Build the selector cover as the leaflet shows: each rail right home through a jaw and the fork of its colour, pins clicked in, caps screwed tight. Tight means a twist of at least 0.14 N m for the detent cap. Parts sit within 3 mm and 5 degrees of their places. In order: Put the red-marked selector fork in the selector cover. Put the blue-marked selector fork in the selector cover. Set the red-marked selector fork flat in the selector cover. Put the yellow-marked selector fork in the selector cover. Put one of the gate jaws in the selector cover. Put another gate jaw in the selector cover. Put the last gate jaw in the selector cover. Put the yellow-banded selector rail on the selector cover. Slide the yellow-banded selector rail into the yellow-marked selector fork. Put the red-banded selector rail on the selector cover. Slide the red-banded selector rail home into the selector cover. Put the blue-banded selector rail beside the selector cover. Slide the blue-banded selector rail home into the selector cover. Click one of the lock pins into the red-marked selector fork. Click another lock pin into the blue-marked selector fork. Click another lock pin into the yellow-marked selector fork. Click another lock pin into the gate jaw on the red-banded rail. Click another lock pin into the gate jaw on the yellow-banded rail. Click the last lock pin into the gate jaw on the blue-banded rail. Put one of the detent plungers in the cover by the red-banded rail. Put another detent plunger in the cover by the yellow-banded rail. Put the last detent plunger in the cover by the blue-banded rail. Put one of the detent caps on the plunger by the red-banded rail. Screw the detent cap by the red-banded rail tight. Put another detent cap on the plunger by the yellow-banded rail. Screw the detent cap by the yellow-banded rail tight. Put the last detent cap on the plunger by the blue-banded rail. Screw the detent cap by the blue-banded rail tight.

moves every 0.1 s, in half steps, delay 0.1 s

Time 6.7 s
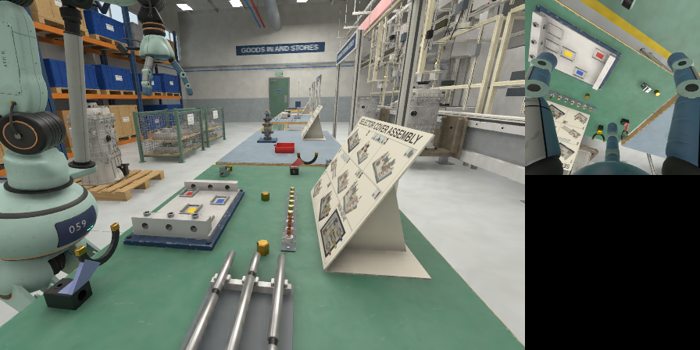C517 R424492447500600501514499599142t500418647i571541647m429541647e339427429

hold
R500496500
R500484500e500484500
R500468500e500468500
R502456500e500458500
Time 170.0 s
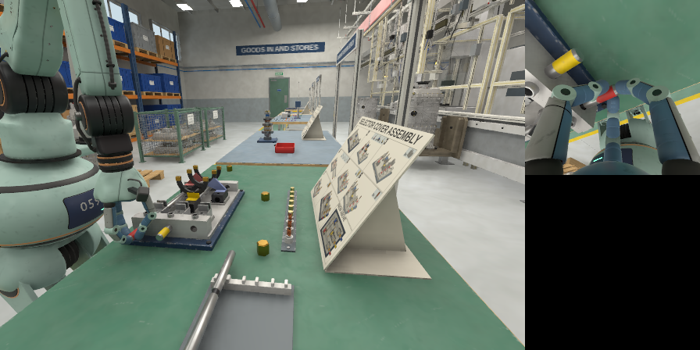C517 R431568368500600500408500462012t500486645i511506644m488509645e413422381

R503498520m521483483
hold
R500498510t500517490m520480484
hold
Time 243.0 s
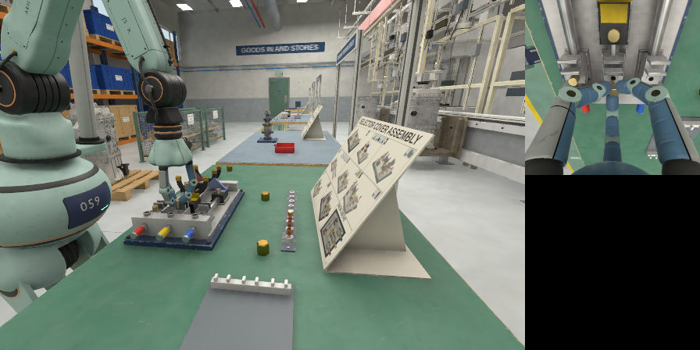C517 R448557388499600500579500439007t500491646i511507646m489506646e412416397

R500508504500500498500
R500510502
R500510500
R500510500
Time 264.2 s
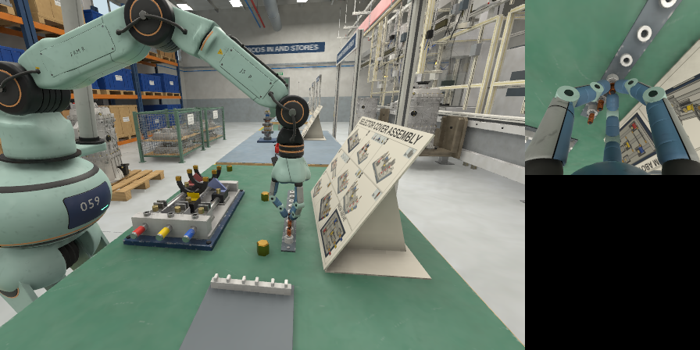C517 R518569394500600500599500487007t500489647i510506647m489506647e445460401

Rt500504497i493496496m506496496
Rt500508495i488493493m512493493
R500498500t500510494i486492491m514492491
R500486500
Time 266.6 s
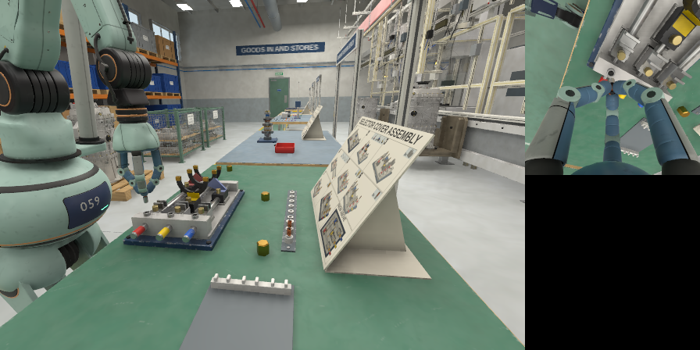C517 R433549382500600500599500486004t500490646i508504646m490505646e399409396

hold
R500500500
hold
hold
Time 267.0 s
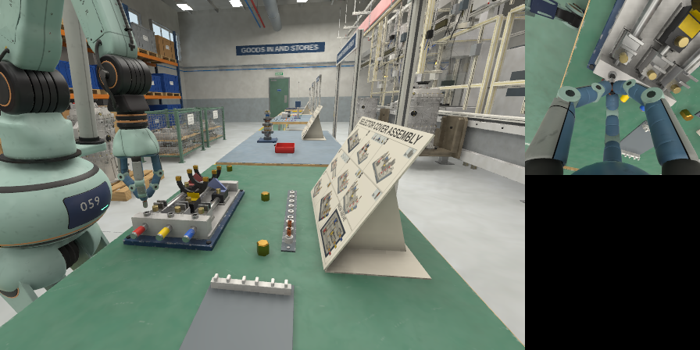C517 R432550382499600500599501486004t500490646i508504646m490505646e399409396

hold
R500502500
R500506498
R500508498
R500508500
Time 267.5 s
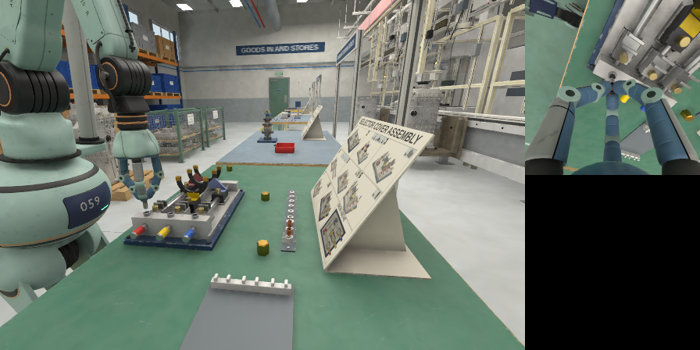C517 R432551382499600500599501486004t500490646i508504646m490505646e400410395

R500510500
R500510500
R500508500
R500506500
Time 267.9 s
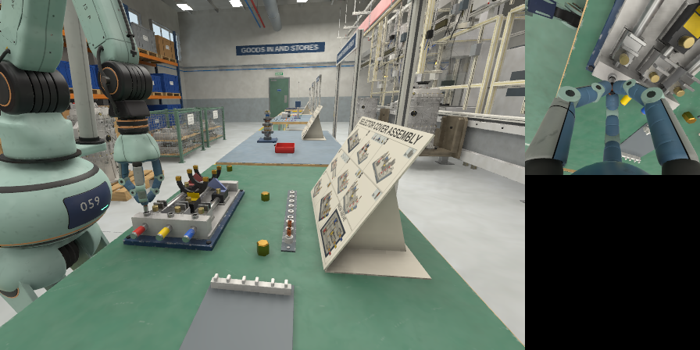C517 R432553382499600500599501486004t500490646i508504646m490505646e402411395

R500506500
R500508500
R500510500
R500512500
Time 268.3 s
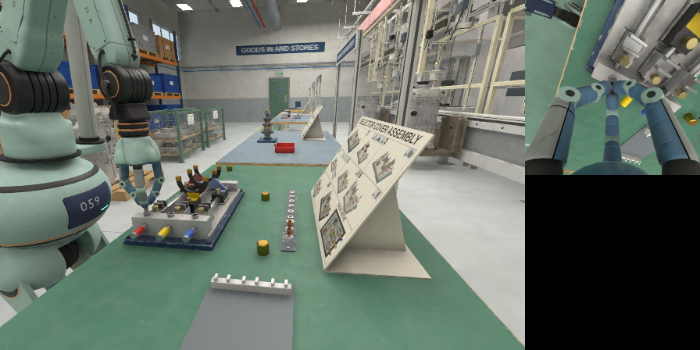C517 R432555382499600500599501486004t500490646i508504646m490505646e404412394

R500512500
R500512502
R498512502
R500510500
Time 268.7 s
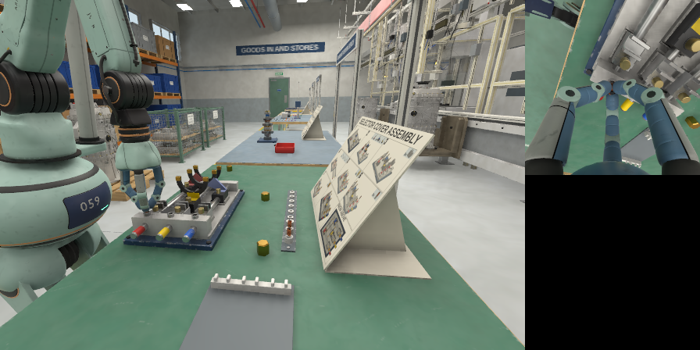C517 R432558382499600500599501486004t500490646i508504646m490505646e406413393

R500506500
Ri488493492m514494492
hold
hold
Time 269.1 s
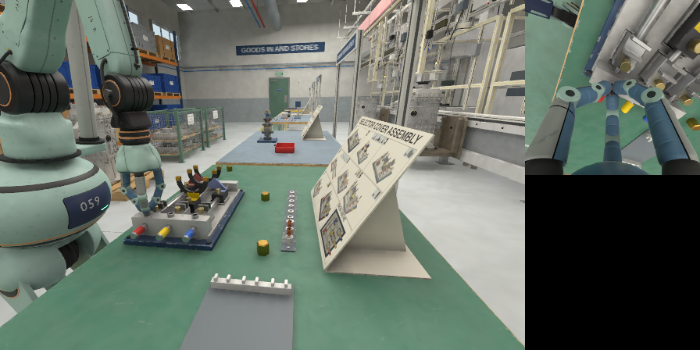C517 R432559382499600500599501486004t500490646i508504646m491506646e407414393

Rt500505497i493496496m508496496
Rt500501500i499500500m501499500
Rt500498500i501501500m498501500
Rt500496500i503502500m497502500
Rm497502499
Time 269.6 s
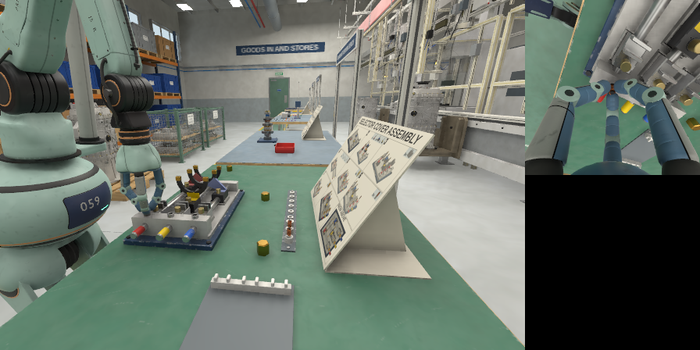C517 R432559382499600500599501486009t500487646i510506647m488507647e407414393

hold
Rt500499500i503502500
Rt500499500
R500492500t500499501m499500501
R502472500t500499501
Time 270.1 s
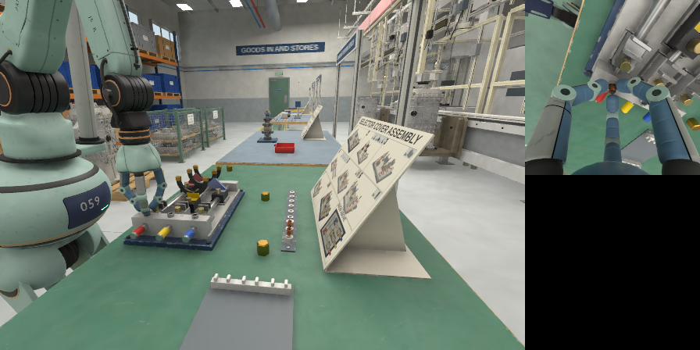C517 R432558382499600500599501486015t500485646i513508646m486508646e406414393

R520460499
R554460500
R588474503
R618492504
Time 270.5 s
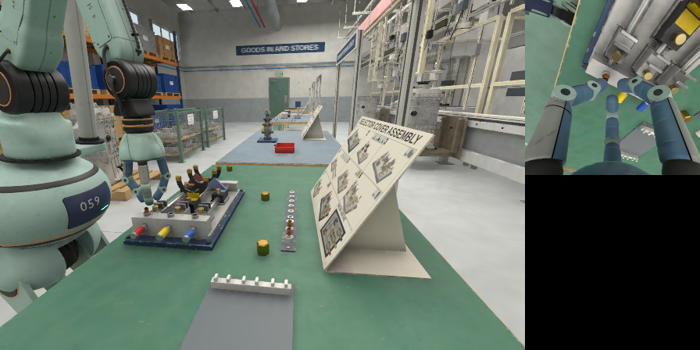C517 R440551382500600500599500486017t500484647i514508646m485508647e404412396

R630508502
R632514502
R634514502
R632514502
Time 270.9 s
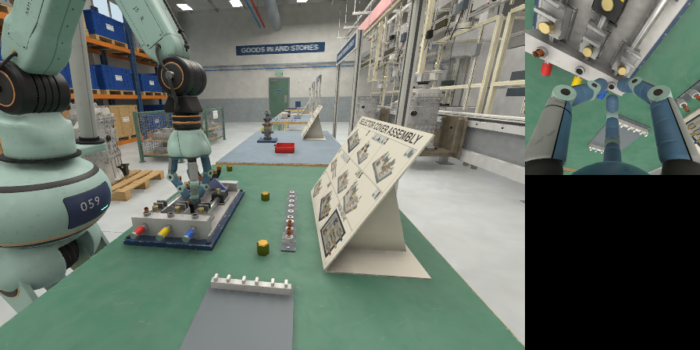C517 R468552383498600500599502486017t500484647i514508646m485508647e419422396

R632516504
R628516504
R622516502
R608516502
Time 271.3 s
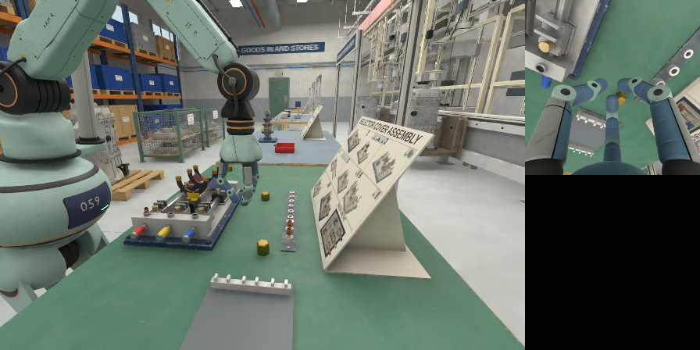C517 R496555384498600500599502486017t500484647i514508646m485508647e434439396

R588518501
R572522502
R552524502
R530524499
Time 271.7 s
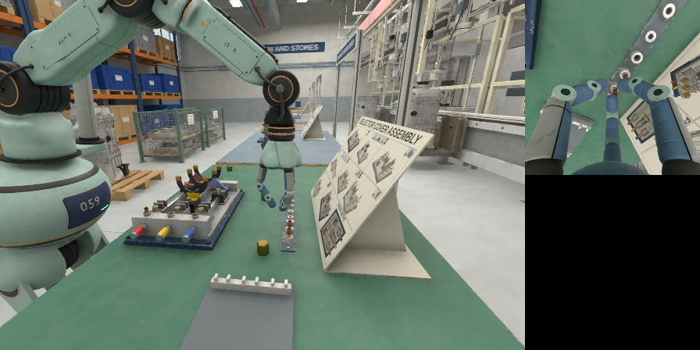C517 R514559385498600500599502486017t500484647i514508646m485508647e442453396

R514518498
R504510500
hold
hold
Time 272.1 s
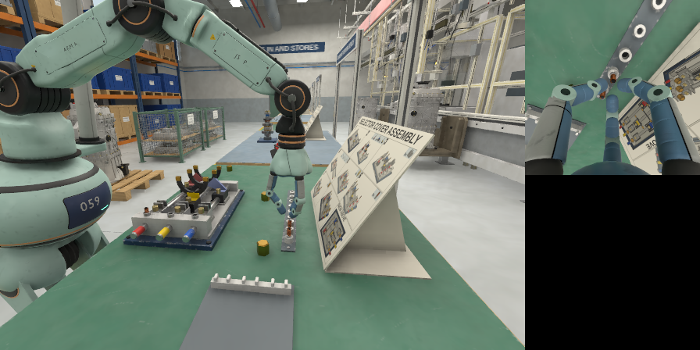C517 R517562385499600500599501486017t500484647i514508646m485508647e443456396

hold
R500516498t500498500i502501500m499501500
R502532498500498498500
R502534500
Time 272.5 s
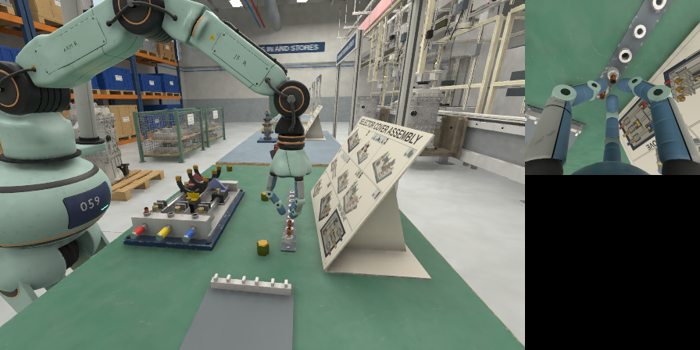C517 R517564385499600500599501487018t500483647i515509646m485508647e444458396

R500524500
R500512500
R500504500
hold
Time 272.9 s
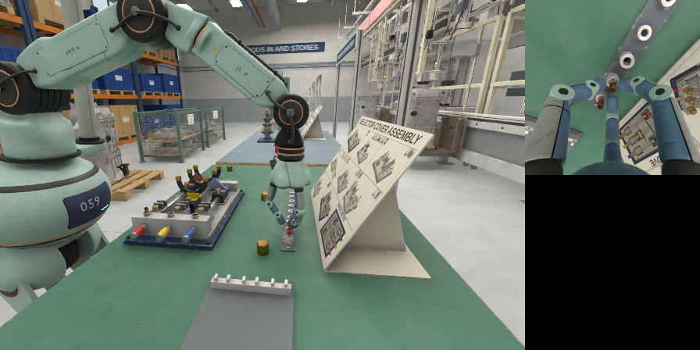C517 R517569385500600500599500487020t500482647i516509647m484509647e445460396

hold
Rt500506500i496498500m505497500
hold
Rt500506500i496497500m505497500
Rt500506500i496497500m505497500
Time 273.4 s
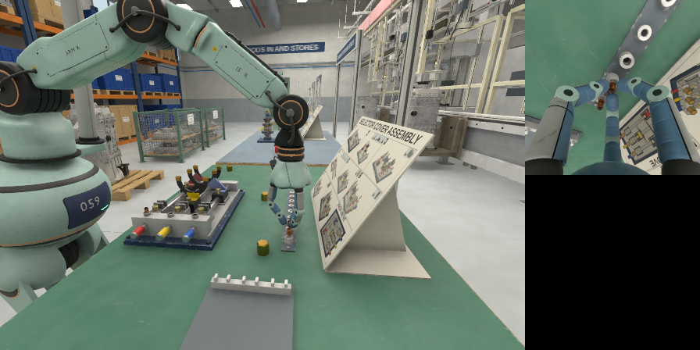C517 R517569385500600500599500487010t500488647i512507647m489506647e445460396

Rt500506500i496497500m505497500
Rt500501499i499500499m502499499
Rt500504497i494497496m507496495
Rt500509495i489494493m512493492
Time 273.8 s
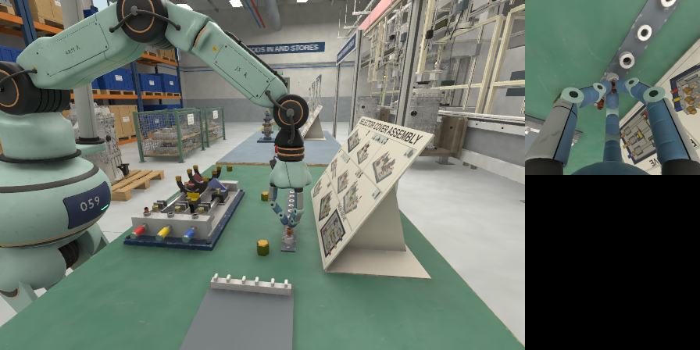C517 R517569385500600500599500487006t500490647i511506647m491505647e445460396

Rt500511494i486492492m515492491
Rm514492491
R500492500
R500478500
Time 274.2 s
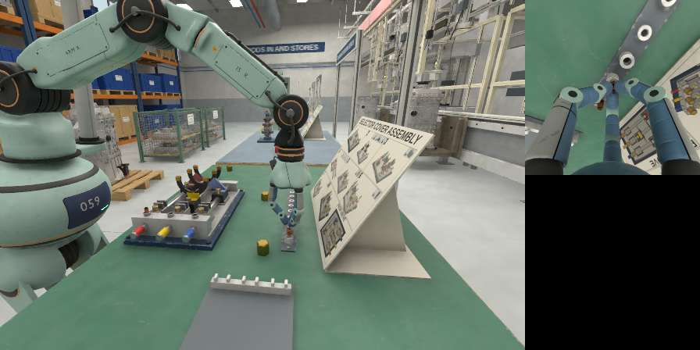C517 R517568385500600500599500487004t500492646i510506646m491505646e444459396

R496466500
R492460500
R472456499
R440454496
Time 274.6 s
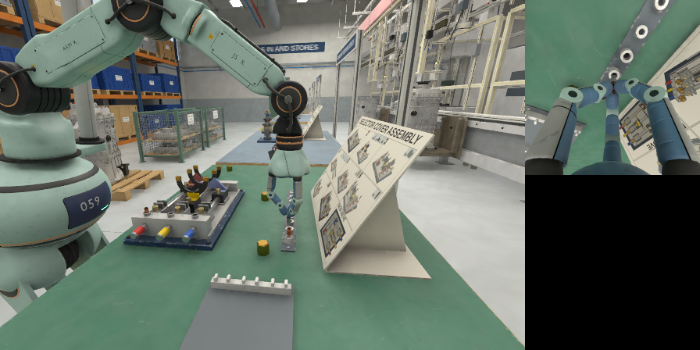C517 R514560385500600500599500487004t500492646i510506646m492505646e441452396

R410456495
R386464494500500502500
R374472492
R368474492
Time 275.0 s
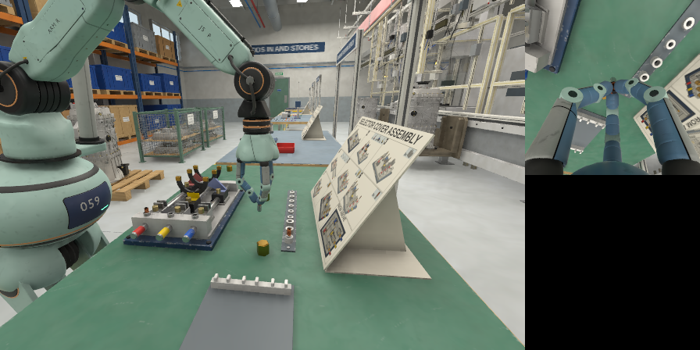C517 R492552383501600500599499487004t500492646i510506646m492505646e428432395

R368476492
R372478492
R380480492
R396484493
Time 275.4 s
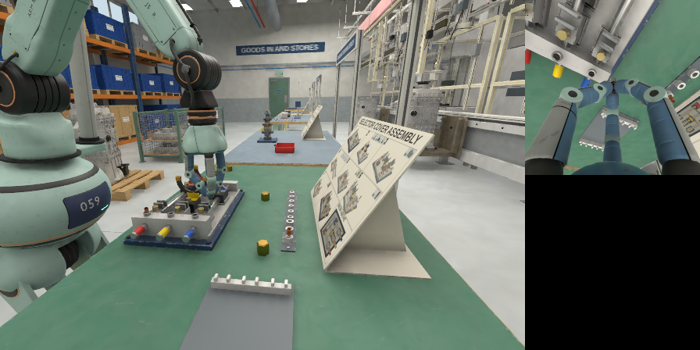C517 R464548381501600500599499487004t500492646i510506646m492505646e412417396

R414494495500500504500
R426504496
R450512496
R472520497
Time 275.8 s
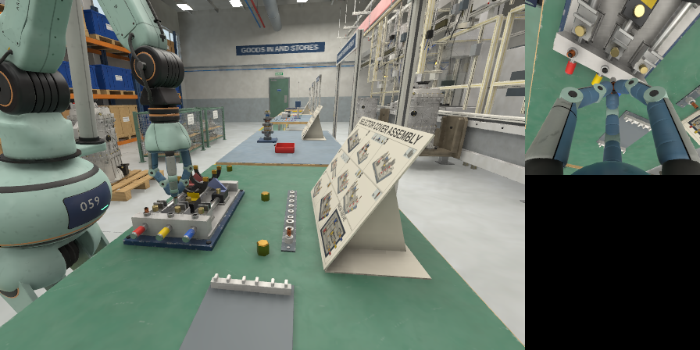C517 R448548380500600500599500487004t500492646i510506646m492505646e405412395

R490518500
R498510500
hold
Ri486493492m514493492
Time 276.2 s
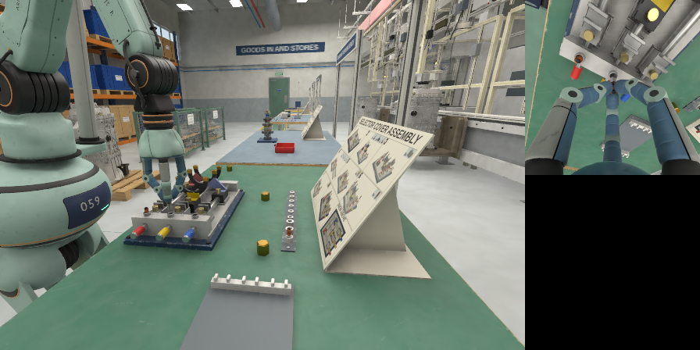C517 R447551380499600500599501487004t500492646i510506646m492505646e406413395

hold
R500502500
R500506500500500498500
R500510500
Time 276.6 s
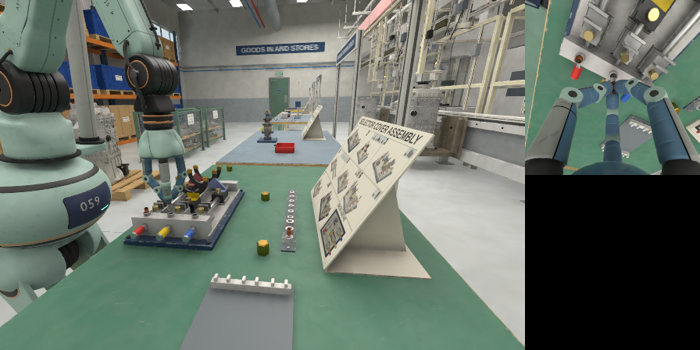C517 R447551380500600500599500487004t500492646i510506646m492505647e407413394

R500512500
R500510500
R500506500
R500506500
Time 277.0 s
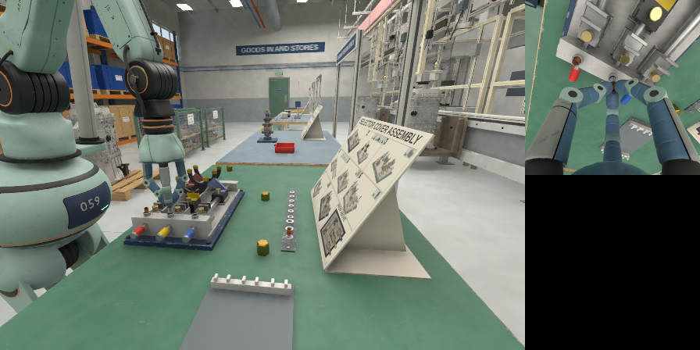C517 R447553380500600500599500487004t500492646i510506646m492505647e408414394

R500510500
R500512500
R498510500
R498510502
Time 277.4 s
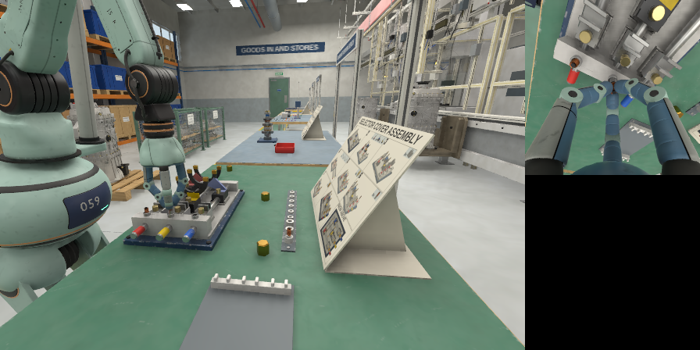C517 R447555380500600500599500487004t500492646i510506646m492505647e410416393

R500512502
R500512500
R500512500
hold
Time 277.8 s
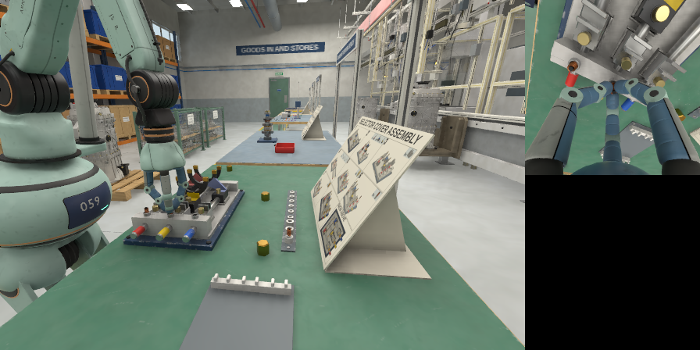C517 R447558380500600500599500487004t500492646i510506646m492505647e412417393

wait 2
Rt500505498i492496496m508496496
Rt500501500i499500500m501500500
Rt500498500i502501500m498501500
Rt500496500i503502500m497502500
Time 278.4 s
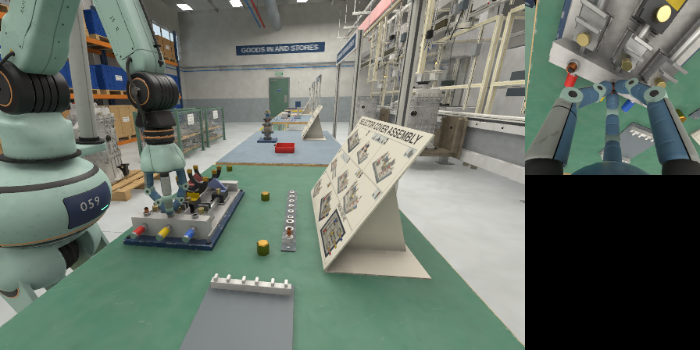C517 R447558380500600500599500487006t500491647i511506647m490506647e412417393

Rt500494499i504503499m495503499
Rt500494500i504502500
Rt500497500i501500500
Rm499500500
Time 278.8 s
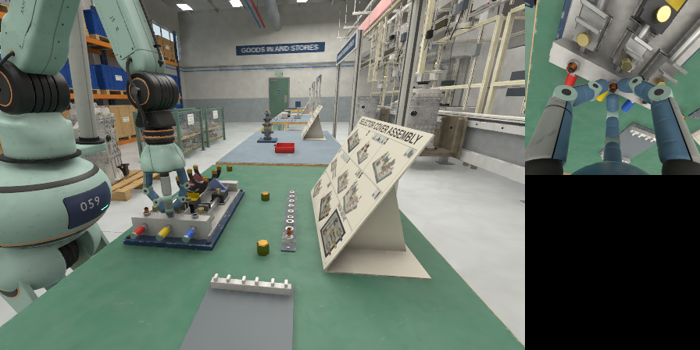C517 R447558380500600500599500487017t500484646i515509646m486508646e412417393

R502492500
R506478498
R526472497
R560480496
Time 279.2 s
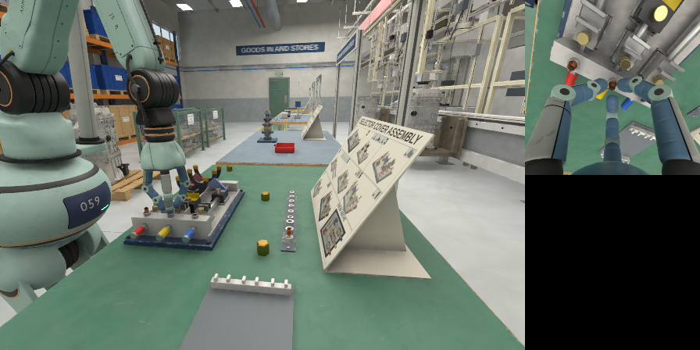C517 R448555380500600500599500487017t500484646i514508646m485508646e410416394

R592492495
R616502492
R624508490
R626510490
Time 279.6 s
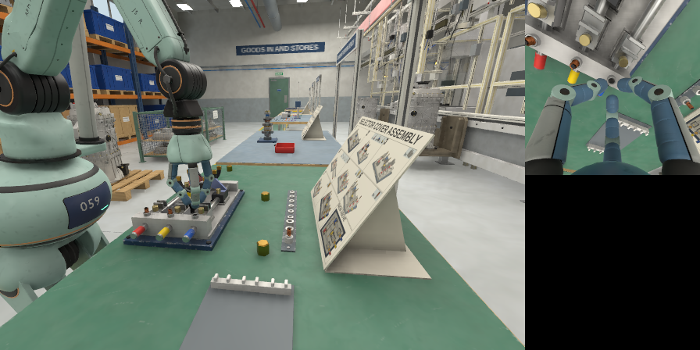C517 R469554379499600500599501487017t500484646i514508646m485508646e420424393

R626510490
R624510490
R614512490
R602512491
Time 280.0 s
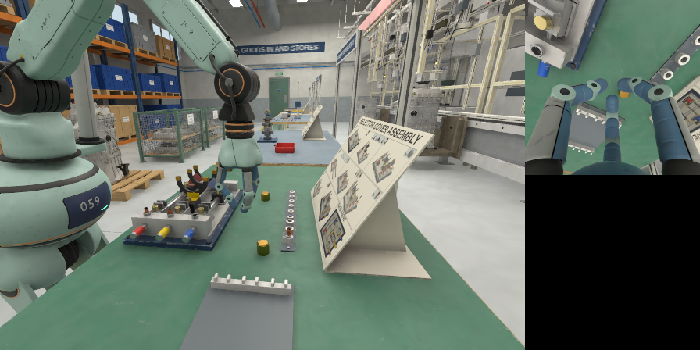C517 R496555377499600500599501487017t500484646i514508646m485508646e433439392

R584514495
R568518496
R550522496
R528524497498500500500
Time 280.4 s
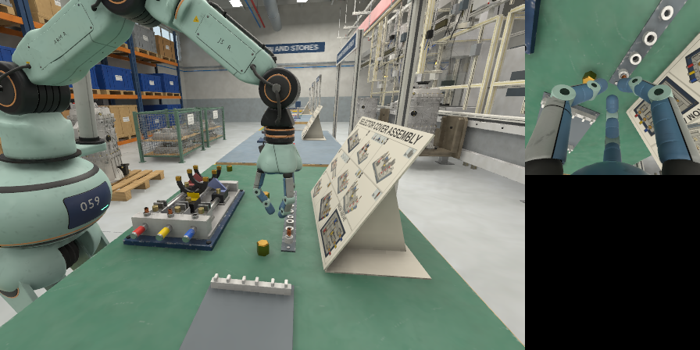C517 R513559376499600500599501487017t500484646i514508646m485508646e441453391

R512520498
R504510500
hold
hold
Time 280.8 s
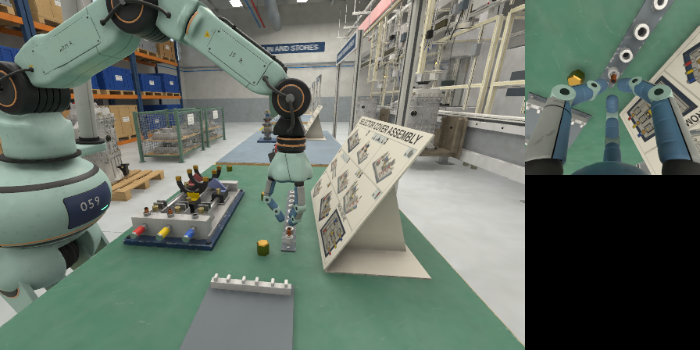C517 R516562375499600499599501487017t500484646i514508646m485508646e443457391

hold
R502518500502500498500t500498500i501501500m499501500
R502532500
R500534498502502498500
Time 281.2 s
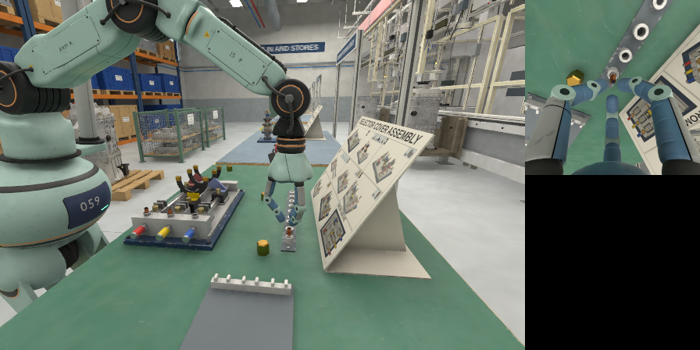C517 R516564375500600500599500487018t500483646i515508646m485508646e443459391

R500524498
R500514500
hold
hold
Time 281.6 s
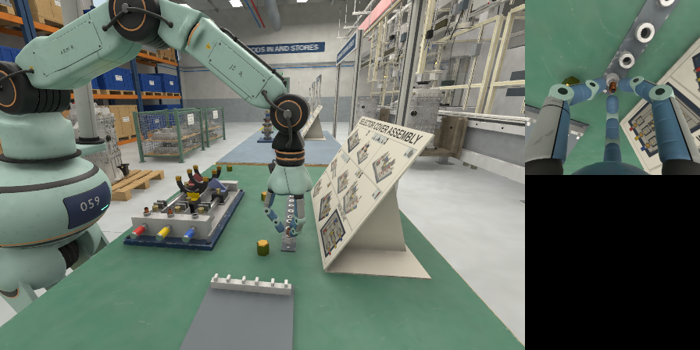C517 R516569375500600501599500486020t500482647i515509646m485509646e444460390

hold
Rt500505500i496498500m504498500
hold
Rt500505500m504498500
Rt500505500i496498500m504498500
